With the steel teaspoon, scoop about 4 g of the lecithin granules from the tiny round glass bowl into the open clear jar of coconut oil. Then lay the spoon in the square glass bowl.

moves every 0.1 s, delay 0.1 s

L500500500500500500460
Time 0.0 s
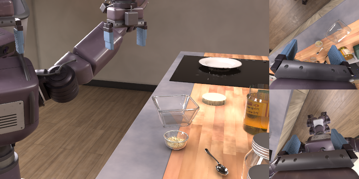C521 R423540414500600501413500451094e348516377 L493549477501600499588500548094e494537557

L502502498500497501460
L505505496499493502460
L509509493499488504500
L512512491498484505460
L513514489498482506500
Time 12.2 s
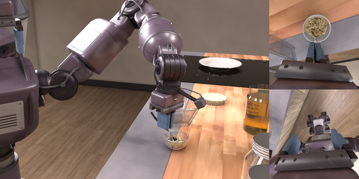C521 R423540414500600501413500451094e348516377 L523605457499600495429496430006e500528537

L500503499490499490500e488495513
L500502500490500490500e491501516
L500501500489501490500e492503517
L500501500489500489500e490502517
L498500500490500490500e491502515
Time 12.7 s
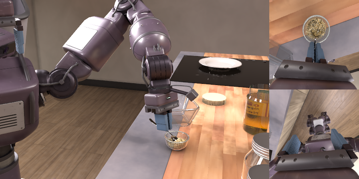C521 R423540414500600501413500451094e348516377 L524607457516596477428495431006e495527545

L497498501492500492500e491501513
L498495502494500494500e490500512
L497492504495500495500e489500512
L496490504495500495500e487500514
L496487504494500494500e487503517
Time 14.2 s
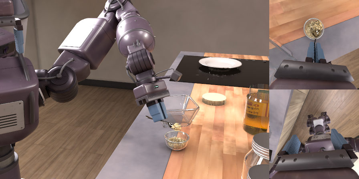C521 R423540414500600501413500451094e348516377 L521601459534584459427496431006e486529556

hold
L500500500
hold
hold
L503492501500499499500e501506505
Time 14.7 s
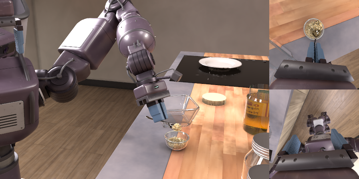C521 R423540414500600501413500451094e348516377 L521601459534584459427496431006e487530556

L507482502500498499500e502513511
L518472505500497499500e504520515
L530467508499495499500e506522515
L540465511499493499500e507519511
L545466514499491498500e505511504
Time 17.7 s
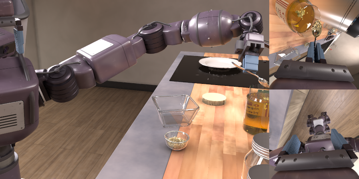C521 R423540414500600501413500451094e348516377 L590569481480565427502426433006e519556536

L505498503489499517500
L505499503489499516500
L505500503489500516500
L504501503491500514500
L503501502493500511500
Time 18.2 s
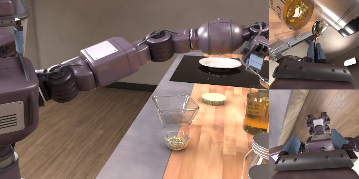C521 R423540414500600501413500451094e348516377 L593568483464540416527418450006e524563527

L502500501496500506500
hold
hold
hold
hold
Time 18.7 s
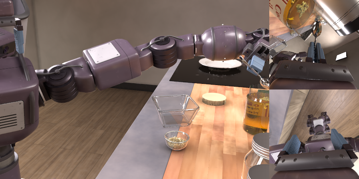C521 R423540414500600501413500451094e348516377 L593568483461535414532418453006e525564524

hold
L500499501
L499499501
hold
hold
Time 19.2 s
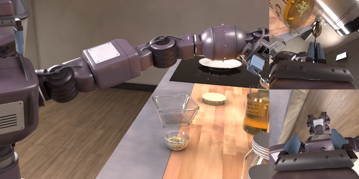C521 R423540414500600501413500451094e348516377 L593568483462535414531418453006e525564525

L500500500
hold
L498497499
L495490498501501500500
L488487495504501500500
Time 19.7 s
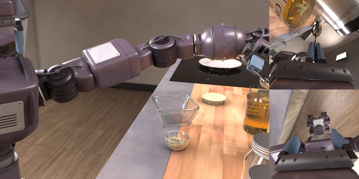C521 R423540414500600501413500451094e348516377 L592566483461535415531418452006e525563526

L478489490507502500500
L469493488509502500500
L461497484511503500500
L456503481513503500500e478485532
L452508479514504500500
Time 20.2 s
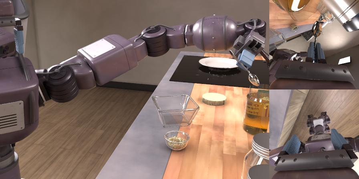C521 R423540414500600501413500451094e348516377 L578563477458547422529426440006e516554541

L451511479514504500500
L451513479515504500500
L451514478515504500500
L452515478515503500500
L452517478514503500500
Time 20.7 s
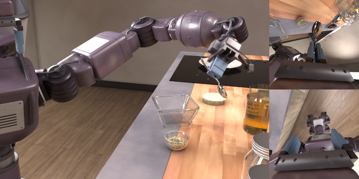C521 R423540414500600501413500451094e348516377 L554569466454565439525444421006e509549549

L453519479514504500500e498498501
L454521479514504501500
L456523478513504501500
L457525479512503501500
L465528484510503502500
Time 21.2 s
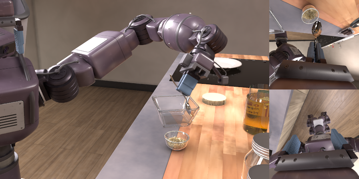C521 R423540414500600501413500451094e348516377 L530580455451577460520465409006e509548547

L475530489507502503500
L489530494503501503500
L498527498501500503500
L502521501
L503517501
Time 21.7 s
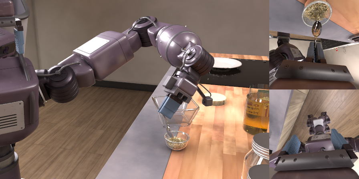C521 R423540414500600501413500451094e348516377 L522595451446578467519474405006e512549544

L502513501501500496500
L500510500502500492500
L498506499503500487500
L496505499504500484500e498499502
L496505499504500483500
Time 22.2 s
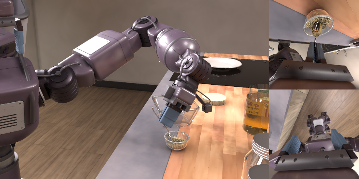C521 R423540414500600501413500451094e348516377 L522600451457585470516474405006e511549544

L496506499504500483500
L497506500504500483500
L498506500504500483500
L499507500504500484500
L500508500504500484500
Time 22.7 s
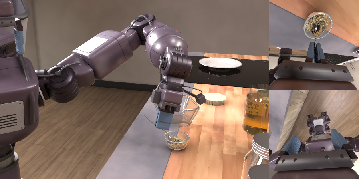C521 R423540414500600501413500451094e348516377 L520603450485596477508478403006e510547544

L500507500504500484500
L500505500504500484500
L501504500504500485500
L501504500504500485500
L500503501504500485500
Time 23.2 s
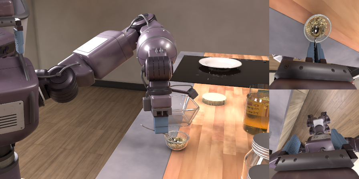C521 R423540414500600501413500451094e348516377 L521606450512598483503483402006e511547542

L499501500504500485500
L499500500504500486500
L499500500504501486500
L498502500504501485500
L496502499504500483500
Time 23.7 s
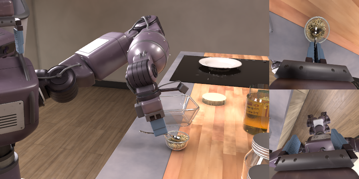C521 R423540414500600501413500451094e348516377 L520607450539591491498490400006e514549539

L495501499504500483500
L495499498504500483500
L495495498504500485500
L495492499503500488500
L496493499502500493500
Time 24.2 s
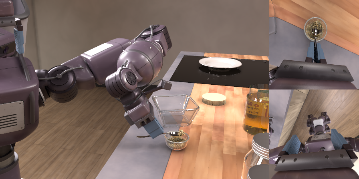C521 R423540414500600501413500451094e348516377 L517605449563578496497497400006e521558530

hold
hold
hold
hold
hold
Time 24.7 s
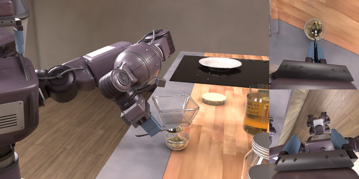C521 R423540414500600501413500451094e348516377 L517605449564576497497498400006e522559529

L503492501
L508483502500499500500
L518472505499496500500
L528467507499494500500
L538464509500493500500
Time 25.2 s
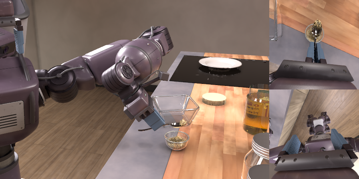C521 R423540414500600501413500451094e348516377 L524595451564577499502497400006e518553534

L543466510500493501500e487487515
L547469511499492501500e490491512
L549472512499491500500
L551476513500491500500
L552480513500491500500
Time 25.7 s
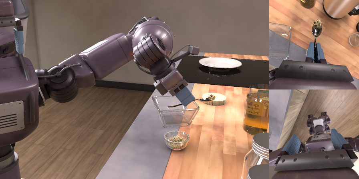C521 R423540414500600501413500451094e348516377 L545580456563578507515497401006e514548539

L553483513499490500500
L554486513499490500500
L555491513500490500500
L554497513500491501500
L549501511497492503500
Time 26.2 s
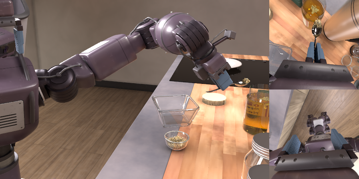C521 R423540414500600501413500451094e348516377 L572573463559579516531496405006e517552535

L541501509494493505500
L526498506490495507500
L513496503487498510500
L504494502485499511500
L502494502484500512500
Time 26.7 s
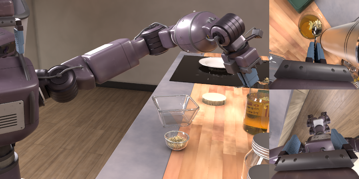C521 R423540414500600501413500451094e348516377 L587572467547588508540487410006e519554533

L502494502484500512500
L502494502484500512500
L502494503485500512500
L503494504485500512500
L503494504484500512500
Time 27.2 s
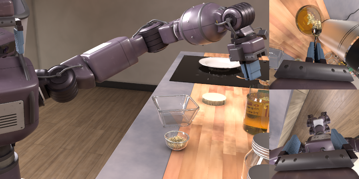C521 R423540414500600501413500451094e348516377 L588568469525595480546470416006e518553535

L503494505484500512500
L504493505484500511500
L504494505484500511500
L504495505484500512500
L504496506484500512500
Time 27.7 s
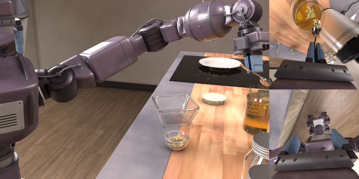C521 R423540414500600501413500451094e348516377 L590566471508589455552458426006e518553536

L505496506484500512500
L505497507484500512500
L505498506484500512500
L505498507485499512500
L505498507485500512500
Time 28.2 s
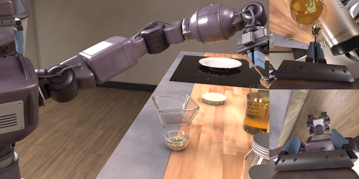C521 R423540414500600501413500451094e348516377 L592564474490573432562451439006e519555534

L505499507485500511500
L504500505487500509500
L503500504490500507500
L502499502494500504500
L501500501
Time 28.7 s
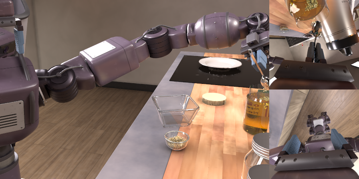C521 R423540414500600501413500451094e348516377 L594563477480553418570449450006e521558532

hold
hold
hold
hold
L498493499501501500500
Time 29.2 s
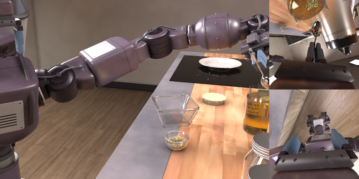C521 R423540414500600501413500451094e348516377 L594563477480553417570449450006e521558532

L493486497502502500500
L483483493506506498500
L473485489509509497500
L466490486512512497500
L463495485513513497500
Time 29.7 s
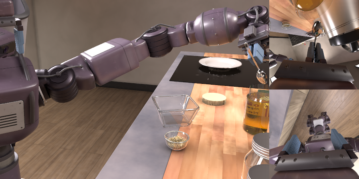C521 R423540414500600501413500451094e348516377 L586557474474561425564453439006e520555533

L462500485513513496500
L461504485513513496500e495497508
L461507486513513496500
L461509485514514497500
L460512485514514497500
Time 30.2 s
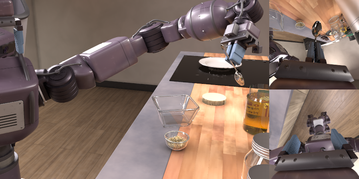C521 R423540414500600501413500451094e348516377 L567559466464578449545466417006e517553536

L460514485513513497500
L461515485513513496500
L461517485513513496500
L461519485513514497500
L460520486514513497500
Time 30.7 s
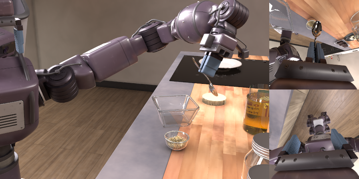C521 R423540414500600501413500451094e348516377 L547567458461590478522486403006e518553535

L460523486514513497500
L460527485513513497500
L461531485513513497500
L463534487513513497500
L470535489511511499500
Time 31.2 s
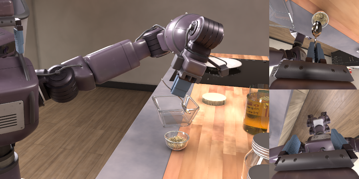C521 R423540414500600501413500451094e348516377 L524582450466593512497512401006e523559527

L480535492508508502500
L491531495
L499526498502501503500
L503519499
L504516499500500500500
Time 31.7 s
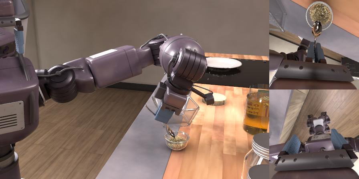C521 R423540414500600501413500451094e348516377 L519596448465591522489520403006e526564522

L503513499498500494500
L501512500497500489500
L499509500495500485500
L499508500495500484500
L500507500495500483500
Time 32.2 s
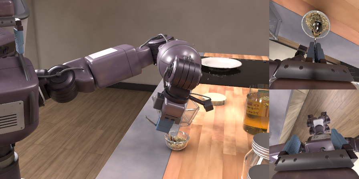C521 R423540414500600501413500451094e348516377 L520602447480596518492516402006e524561526

L500507500495500483500
L500506500495500484500
L501505500495500485500
L501505500495500485500
L501504500496500485500
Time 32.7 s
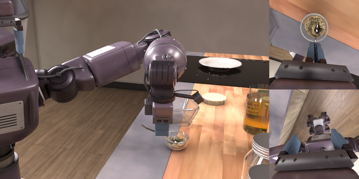C521 R423540414500600501413500451094e348516377 L521606447508599509496510401006e522558529

L500502500496500486500
L499500500496500486500
L499500500495500486500
L499500500496500485500
L497501501496500484500
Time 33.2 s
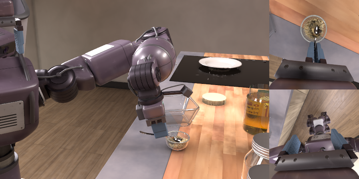C521 R423540414500600501413500451094e348516377 L520607447533594502497503400006e521557531

L495502501495500484500
L495501502495500483500
L494498502495500484500
L494495502496500486500
L495492502497500490500
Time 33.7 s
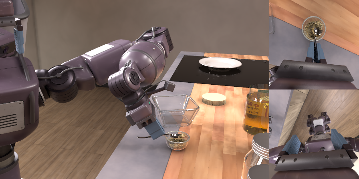C521 R423540414500600501413500451094e348516377 L518606448559581494497495400006e521557531

L498494501498499494500
hold
L500500500
hold
hold
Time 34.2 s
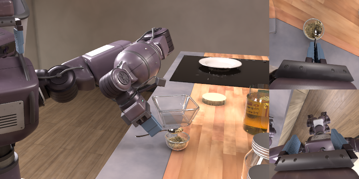C521 R423540414500600501413500451094e348516377 L517605449564576493497493400006e521558530

hold
hold
hold
L503493500
L507483502501499500500
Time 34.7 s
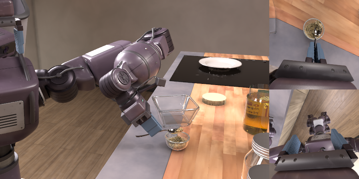C521 R423540414500600501413500451094e348516377 L517604449564576493497493400006e521557530

L518472505501497500500
L529466508500495500500
L538464510500493501500e486487518
L543465511500492501500
L547469511500491500500
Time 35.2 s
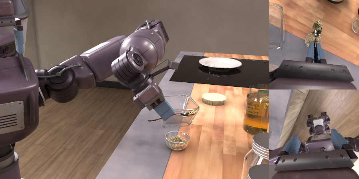C521 R423540414500600501413500451094e348516377 L530589452564577499505494400006e515551538

L549473512500491500500
L550476514501491500500
L552479514501491501500
L553483513501491501500
L554486513500490500500
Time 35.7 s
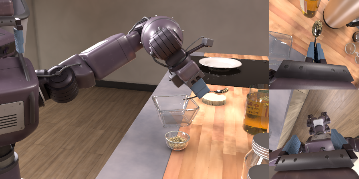C521 R423540414500600501413500451094e348516377 L555576459561579509521495402006e515550539

L555491513500490500500
L554496514500490501500
L550501512498492502500
L542502510495493504500
L527499506491495507500
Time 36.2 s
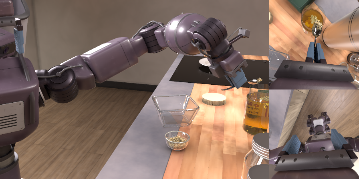C521 R423540414500600501413500451094e348516377 L582573466556581517537494407006e519555533

L512496503487498510500
L504494502485500512500
L502493502485500512500
L502494502484500512500
L502495502484500512500
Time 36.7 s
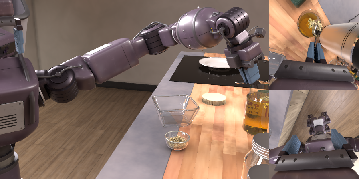C521 R423540414500600501413500451094e348516377 L587570467539592498542480411006e519554534

L502494503484500512500
L503493504485500512500
L503493504484500512500
L503494504484500512500
L504494505484500511500
